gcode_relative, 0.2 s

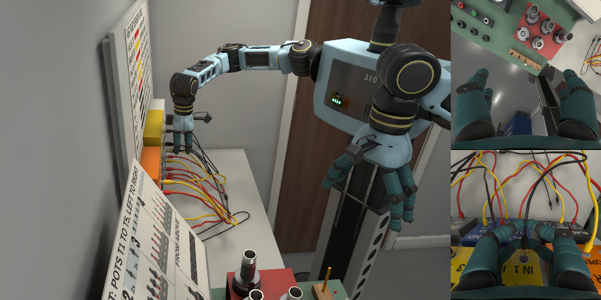R 465 -360 1091, 4 -2 -100, 44 90 0, 1, tips 19 -9 130, 19 8 130, -19 10 130, -19 -15 130. L 472 270 1305, 0 0 -100, 0 -100 0, 112, tips 19 66 131, 19 -66 131, -19 -66 131, -19 66 131. Base. Camera 952 484 1646, -54 -68 -49, -80 60 5

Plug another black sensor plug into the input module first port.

T1 G91 G1 X3.2 Y-1.1 Z0.1 A0.0 B0.1 C-1.0 S0.0
